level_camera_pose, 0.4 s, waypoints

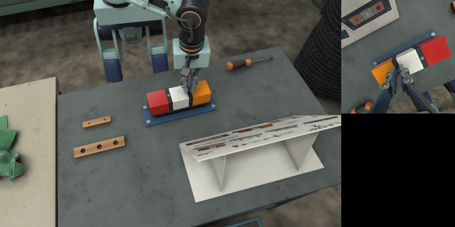R 39 601 448, 0 100 0, -100 0 -5, 8. Camera 720, -3 86 50, 100 4 0
R510650362500600500400500495008

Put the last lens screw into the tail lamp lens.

R510651362500600500433499574000
